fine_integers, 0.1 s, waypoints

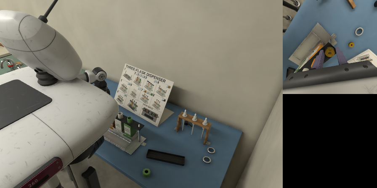R 561 255 140, -1 0 -100, 53 85 0, 37. Base. Camera -49 -482 852, 67 49 -56, 59 -81 -1
56074,25460,14011,-8565,-30160,-3,3712,0,0,0

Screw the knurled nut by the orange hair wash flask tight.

56053,25427,14021,-899,-31311,-34,3712,-7,1,-4
